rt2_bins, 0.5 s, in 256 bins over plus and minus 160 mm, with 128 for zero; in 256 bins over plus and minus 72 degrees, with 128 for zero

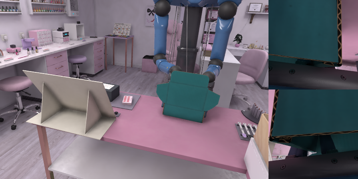R 553 -73 47, 65 -10 -75, 3 99 -11, 27. L 557 132 31, 63 -4 -78, 4 100 -1, 13. Base. Camera 1532 1 546, -89 -24 -39, -28 96 4

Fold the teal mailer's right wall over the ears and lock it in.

0 128 128 129 128 128 128 216 128 128 128 128 128 128 255 128 128 128
